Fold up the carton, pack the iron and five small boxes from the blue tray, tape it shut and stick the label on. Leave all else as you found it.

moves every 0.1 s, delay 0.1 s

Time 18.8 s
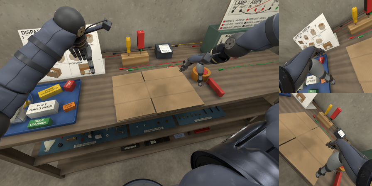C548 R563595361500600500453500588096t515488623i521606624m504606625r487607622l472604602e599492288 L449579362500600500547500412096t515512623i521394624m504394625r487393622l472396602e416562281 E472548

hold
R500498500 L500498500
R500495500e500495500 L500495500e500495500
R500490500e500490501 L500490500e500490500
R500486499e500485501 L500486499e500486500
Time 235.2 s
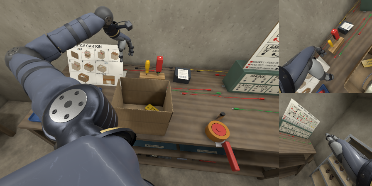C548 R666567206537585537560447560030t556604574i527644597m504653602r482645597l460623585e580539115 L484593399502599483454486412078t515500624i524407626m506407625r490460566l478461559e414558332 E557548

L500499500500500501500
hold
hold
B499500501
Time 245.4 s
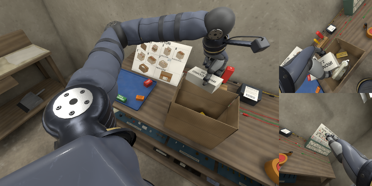C548 R666568206537585537560447560030t556604574i527644597m504653602r482645597l460623585e580539114 L578585338493598484421485441055t515487624i523418625m507417625r489458556l478458551e488551361 E557548

L552524494501512499500e542506492
L552525495501512499500
L548523496500511499500
L528514498500507499500
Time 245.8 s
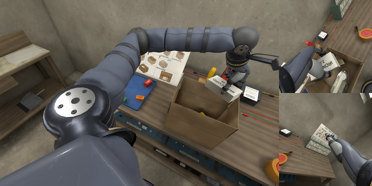C548 R666568206537585537560447560030t556604574i527644597m504653602r482645597l460623585e580539115 L598594336490598485412485455055t515487624i523418625m507417625r489458556l478458551e502554358 E557548

L508504500
hold
hold
hold
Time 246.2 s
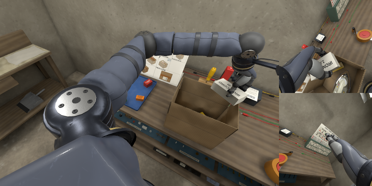C548 R666568206537585537560447560030t556604574i527644597m504653602r482645597l460623585e580539115 L603597335491599486410485458055t515487624i523418625m507417625r489458556l478458551e509556356 E557548

hold
E492499
E468497
E436495
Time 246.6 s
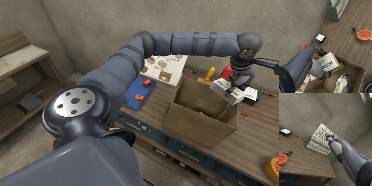C548 R667568209537585538559447561030t556604574i527644597m504653602r482645597l460623585e582539116 L600597337491599485411486456055t515487624i523418625m507417625r489458556l478458551e505556356 E556548

E408493
E395491
E402492
E429494
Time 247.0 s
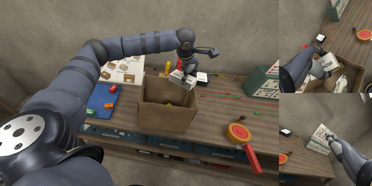C546 R662568271520585549532447579030t556604574i527644597m504653602r482645597l460623585e619539153 L553598365497599483434486426055t515487624i523418625m507417625r489458556l478458551e458557347 E534546

hold
hold
hold
hold
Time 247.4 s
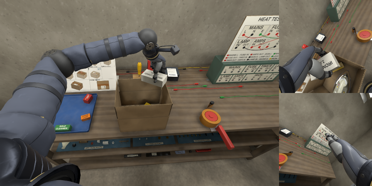C546 R651569300510585552516447583030t556604574i527644597m504653602r482645597l460623585e631540176 L526598372501599483449486415055t515487624i523418625m507417625r489458556l478458551e436557336 E523546

hold
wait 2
L500518499502500502500
L501537499504499504500
L501546499503499503500
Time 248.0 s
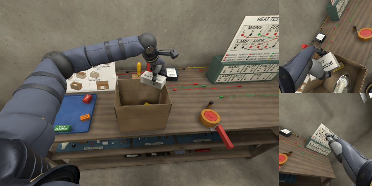C546 R651569300510585552516447583030t556604574i527644597m504653602r482645597l460623585e631540176 L526604372498599485450486415055t515487624i523418625m507417625r489458556l478458551e437558336 E523546

L500546500e500518498
L500547500e502518498
L500547500e502520497
L500547499e504520497
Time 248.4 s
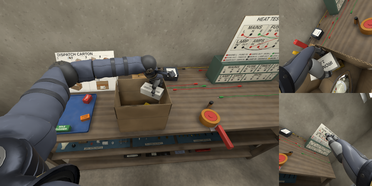C546 R651569300510585552516447583030t556604574i527644597m504653602r482645597l460623585e631540176 L526625372497599486450486414055t515487624i523418625m507417625r489458556l478458551e438567335 E523546

L500546500
L500546500
L500544500
L499533499
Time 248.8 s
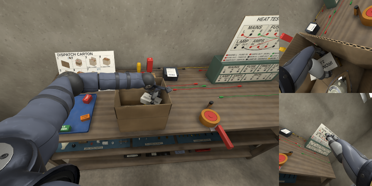C546 R651569300510585552516447583030t556604574i527644597m504653602r482645597l460623585e631540176 L527646372497599486450486414055t515487624i523418625m507417625r489458556l478458551e440576333 E523546

L499521499
L500515500t502480497i500511499m498511498r500499500
L500512500
L500507500
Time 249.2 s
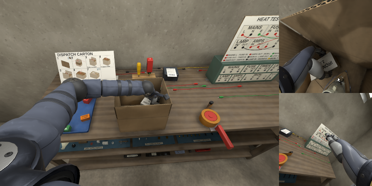C546 R651569300510585552516447583030t556604574i527644597m504653602r482645597l460623585e631540176 L526656372497599486450487414055t516487624i524418625m506417625r490457556l478458551e442582332 E523546

hold
hold
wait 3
L499498500
hold
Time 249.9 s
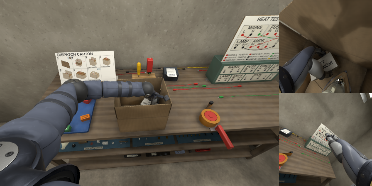C546 R651569300510585552516447583030t556604574i527644597m504653602r482645597l460623585e631540176 L526657372497599487450487414055t516487624i524418625m505417625r490457556l478458551e442583332 E523546

hold
hold
L500500499t500490499i500506500m500505499
Lt500499500i500501500m500501500
Lt500501500i500498500m500498500
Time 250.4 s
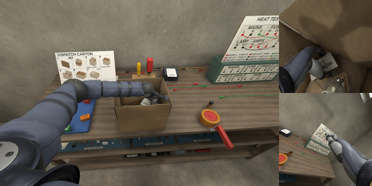C546 R651569300510585552516447583030t556604574i527644597m504653602r482645597l460623585e631540176 L526657372497599487451487414056t516489624i524417626m505417625r490457556l478458551e442583332 E523546

Lt500502500i500497500m500497500
Lt500503500i500496500m500496500
Lt500507500i500494500m500494500r500501502l500501501
Li500496500m500496500r500500504l501503503
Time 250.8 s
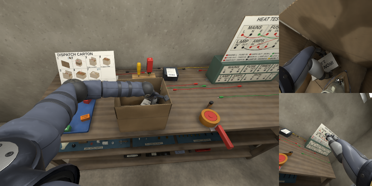C546 R651569300510585552516447583030t556604574i527644597m504653602r482645597l460623585e631540176 L526657372497599487450487414063t516491624i524414626m505413626r490457556l478458551e442583332 E523546

Lt499504500m501498500r500501504l501502505
Lr501503504
Lr500503504
Lr500501504l500499503
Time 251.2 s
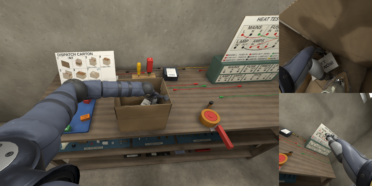C546 R651569300510585552516447583030t556604574i527644597m504653602r482645597l460623585e631540176 L526657372497599487450487414071t515497624i524410626m506410626r490459561l478461555e442583332 E523546

Lr500499503
Lr500500502l500500502
Lr500500502
L500493500l501500501
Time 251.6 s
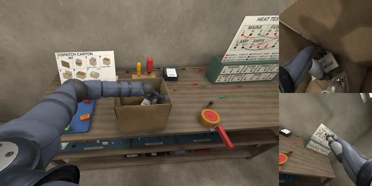C546 R651569300510585552516447583030t556604574i527644597m504653602r482645597l460623585e631540176 L526657372497599487450487414071t515497624i524410626m506410626r490460565l478460558e442583332 E523546

L500480500l501500501e496488504
L500465501e495481506
L500454500l500501501e492478505
L500448499e493476505
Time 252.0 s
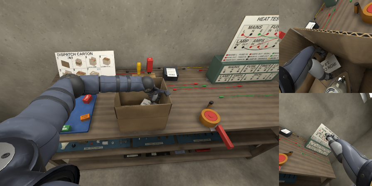C546 R651569300510585552516447583030t556604574i527644597m504653602r482645597l460623585e631540176 L526645372497599487451487414071t515497624i524410626m506410626r490460566l479460559e440579333 E523546

L499446499e494475505
L499445500
L500445501
L501445500
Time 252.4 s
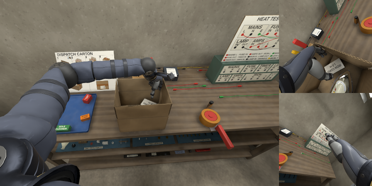C546 R651569300510585552516447583030t556604574i527644597m504653602r482645597l460623585e631540176 L526621372497599487451487414071t515497624i524410626m506410626r490460566l478461560e437568335 E523546

L500445500
L500458500e502479502
L500481500
hold
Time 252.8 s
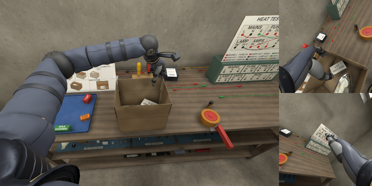C546 R651569300510585552516447583030t556604574i527644597m504653602r482645597l460623585e631540176 L526601372497599487450487414071t515497624i524410626m506410626r490460566l478461560e437558336 E523546

hold
L500500500
L488499504t500503500i500496500m500496500
L466497511502498499500
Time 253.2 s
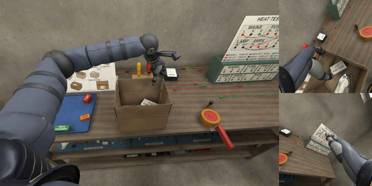C546 R651569300510585552516447583030t556604574i527644597m504653602r482645597l460623585e631540176 L526601372497599487450487414071t515497624i524410626m506410626r490460566l478461560e437558336 E523546

L450495516502496499500
L445495518502496499500
L446495518502496498500e460498483
L448496518502496499500e461496481
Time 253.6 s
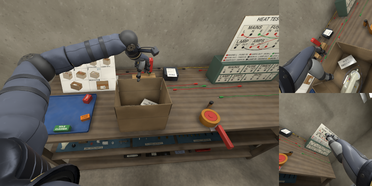C546 R651569300510585552516447583030t556604574i527644597m504653602r482645597l460623585e631540176 L505599379499599490455491411078t515499625i524407626m506407626r490460566l478461560e423558331 E523546

L449498517503497499500e466497481
L448502516502497499500
L448508515502496499500
L450518513502497499500
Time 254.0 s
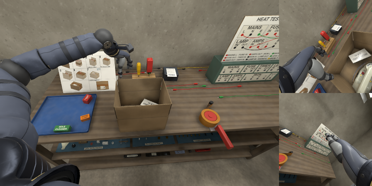C546 R651569300510585552516447583030t556604574i527644597m504653602r482645597l460623585e631540176 L481599387502600493460495409078t515499625i524407626m506407626r490460566l478461560e406557323 E523546

L452525510502497500500
L454529508502497500500
L455530507502497499500
L455531506502497499500
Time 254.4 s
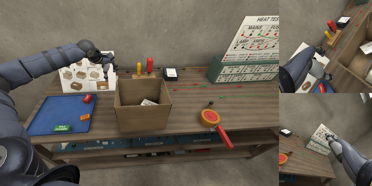C546 R651569300510585552516447583030t556604574i527644597m504653602r482645597l460623585e631540176 L458612391503600497464498407078t515499625i524407626m506407626r490460566l478461560e393560311 E523546

L454531506502497499500
L454532505502497499500
L454532505502496499500
L455531506502496499500
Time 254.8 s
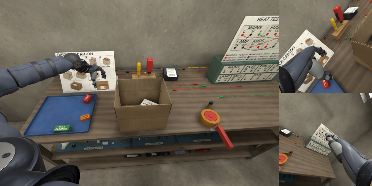C546 R651569300510585552516447583030t556604574i527644597m504653602r482645597l460623585e631540176 L440625394505600499468501405078t515499625i524407626m506407626r490460566l478461560e389561305 E523546

L455531506502497499500
L455531505502497499500
L455531505502496499500
L454531506502496499500
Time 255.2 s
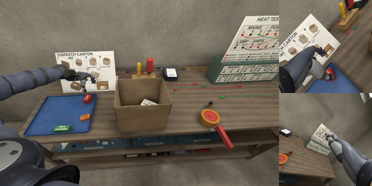C546 R651569300510585552516447583030t556604574i527644597m504653602r482645597l460623585e631540176 L420639396506600502473504404078t515499625i524407626m506407626r490460566l478461560e386562302 E523546

L465524505502498500500
L484511502
L497502500
hold
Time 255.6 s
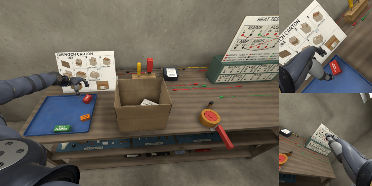C546 R651569300510585552516447583030t556604574i527644597m504653602r482645597l460623585e631540176 L408647398507600505476506403078t515499625i524407626m506407626r490460566l478461560e387565302 E523546

hold
hold
hold
L501501500
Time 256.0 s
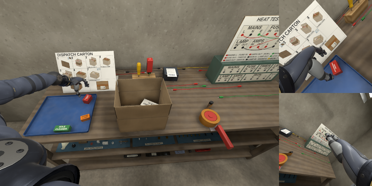C546 R651569300510585552516447583030t556604574i527644597m504653602r482645597l460623585e631540176 L408647398506600505476506403078t515499625i524407626m506407626r490460566l478461560e387565302 E523546

hold
hold
hold
hold
L501514501500499499500e505503507
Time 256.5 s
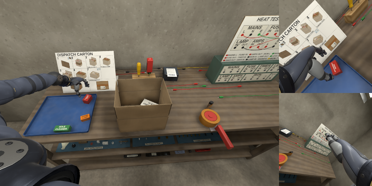C546 R651569300510585552516447583030t556604574i527644597m504653602r482645597l460623585e631540176 L408647398506600505476506403078t515499625i524407626m506407626r490460566l478461560e387565302 E523546

L503528501
L502530501
L500529500
L500526500
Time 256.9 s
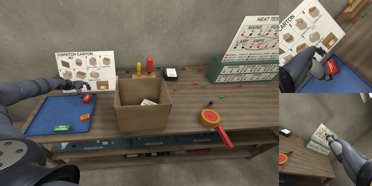C546 R651569300510585552516447583030t556604574i527644597m504653602r482645597l460623585e631540176 L409656398507600505477506403078t515499625i524407626m506407626r490460566l478461560e390569305 E523546

L500523499
L500513499
L500504500
hold
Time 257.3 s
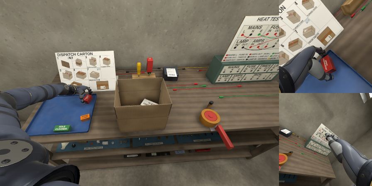C546 R651569300510585552516447583030t556604574i527644597m504653602r482645597l460623585e631540176 L409665398507600505477506403078t515499625i524407626m506407626r490460566l478461560e393575307 E523546

hold
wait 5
Lt500495500i500504500m500505500
hold
Li500504500m500505500
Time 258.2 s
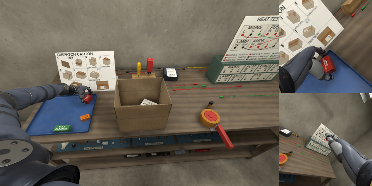C546 R651569300510585552516447583030t556604574i527644597m504653602r482645597l460623585e631540176 L409666398507600505477506403076t515499625i524407626m506407626r490460566l478461560e393575307 E523546

Lt500496500i500504500m500505500
Lt500496500i500504500m500505500
Lt500496500i500504500m500505500
Lt500496500i500504500m500505500
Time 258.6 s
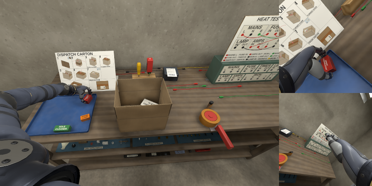C546 R651569300510585552516447583030t556604574i527644597m504653602r482645597l460623585e631540176 L409665398507600505477506403064t515493625i524413626m506414626r490460566l478461560e393575307 E523546

Lt500496500i500504500m500505500
Lt500496500i500505500m500501500
Lt500501500i500505500
Lt500499500i499500500m500501500
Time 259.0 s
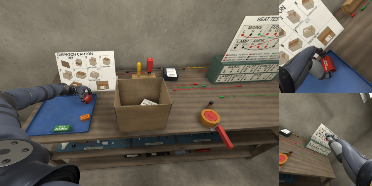C546 R651569300510585552516447583030t556604574i527644597m504653602r482645597l460623585e631540176 L409665398507600505477506403058t515490625i524418626m506418626r490460566l478461560e393575307 E523546

Lt500492500i499503500m500505499r500500499l500500499
Lt501482498i499506499m500509498r500500497l501500497
Lt501478497i500509499m500511497
Li500509499r500500497l501499497
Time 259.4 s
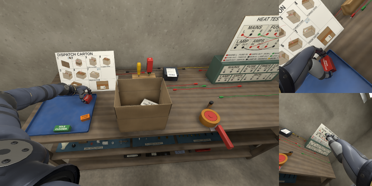C546 R651569300510585552516447583030t556604574i527644597m504653602r482645597l460623585e631540176 L409666398507600505477506403055t515489624i523419625m506419625r490460564l479461558e393575307 E523546

Lt501479497i500511499m500512498r500500497l501499497
Li499511499
Lr500500497l500500498
Lr500500497l500500498
hold
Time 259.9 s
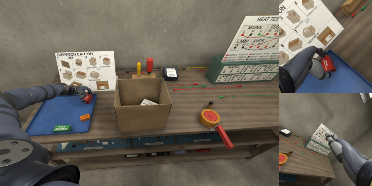C546 R651569300510585552516447583030t556604574i527644597m504653602r482645597l460623585e631540176 L409666398507600505477506403054t515488624i524419625m507419625r490460560l479460554e393575307 E523546

Lr500499497l500499498
hold
L500494500
L499484500
L499472500r499499499l500499499
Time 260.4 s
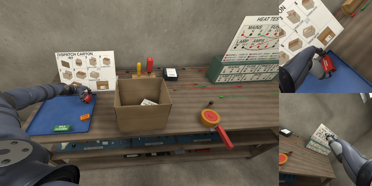C546 R651569300510585552516447583030t556604574i527644597m504653602r482645597l460623585e631540176 L409665398507600505477506403054t516488624i524419625m507419625r490459557l479459552e393575307 E523546

L500462500
L503455498
L509451496
L518452493
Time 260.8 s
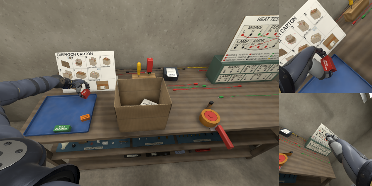C546 R651569300510585552516447583030t556604574i527644597m504653602r482645597l460623585e631540176 L409649398507600505477507403054t516488624i524419625m507419625r490458556l478458551e388566303 E523546

L529457490
L537462488
L540464487
L540464486
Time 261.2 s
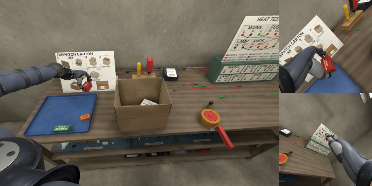C546 R651569300510585552516447583030t556604574i527644597m504653602r482645597l460623585e631540176 L421630394507600505477506403054t516488624i524419625m507419625r490458556l478458551e383559298 E523546

L540464486
L541465486
L542466486
L543468486
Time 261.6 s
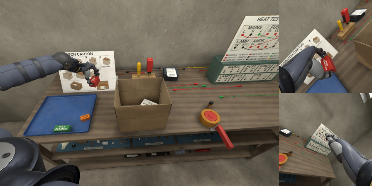C546 R651569300510585552516447583030t556604574i527644597m504653602r482645597l460623585e631540176 L439614388507600505477507403054t516488624i524419625m507419625r490458556l478458551e383557297 E523546

L544470485e509498516
L547476485500502500500e514499520
L550483485e518502524
L552490485499502500500e522504527
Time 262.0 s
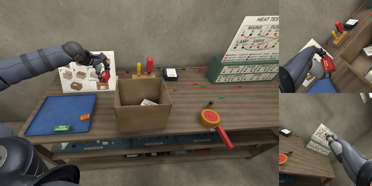C546 R651569300510585552516447583030t556604574i527644597m504653602r482645597l460623585e631540176 L459601381507600505476507403054t516488624i524419625m507419625r490458556l478458551e387557304 E523546

L554494486499503500500e526504529
L554498487500503500500e530502530
L554499487500503500500
L554499486
